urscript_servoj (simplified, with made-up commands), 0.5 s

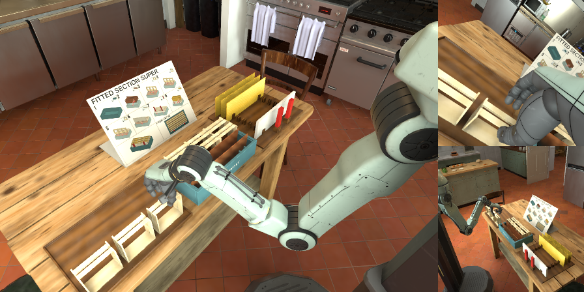R joints -59 11 120 -17 -95 22, 382 425 146, 2 2 -100, 86 51 3, 44, tips 19 24 149, 31 87 150, 8 88 150, -13 49 80. Torso joints 617. Base. Camera -170 447 871, 68 -25 -69, -32 -95 2
servoj([-1.0371, 0.1865, 2.0933, -0.3012, -1.6647, 0.3753])
rq_move(157)
set_thumb([0.019, 0.024, 0.149])
set_index([0.031, 0.087, 0.150])
set_middle([0.008, 0.088, 0.150])
set_ring([-0.013, 0.049, 0.080])
set_torso([0.617])
set_base([0.000, 0.000, 0.0000])

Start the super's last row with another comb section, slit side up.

servoj([-1.0354, 0.1550, 2.0600, -0.2984, -1.6023, 0.3933])
rq_move(156)
set_thumb([0.019, 0.025, 0.149])
set_index([0.031, 0.088, 0.150])
set_base([0.000, 0.000, -0.0003])
